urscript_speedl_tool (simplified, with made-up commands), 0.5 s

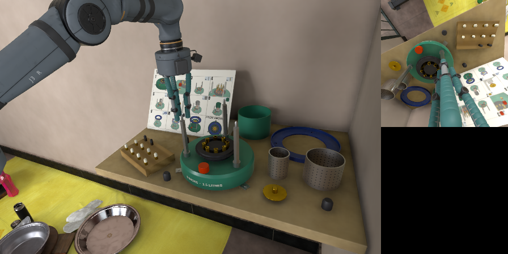R -62 300 667, 0 100 0, -99 0 13, 26. Base. Camera 523, -5 46 88, 99 11 0

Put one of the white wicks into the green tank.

speedl(in_tool([-0.056, 0.071, 0.040, 0.07, -0.07, -0.17]), a=5)
rq_move(207)
set_base([0.000, 0.000, 0.000])
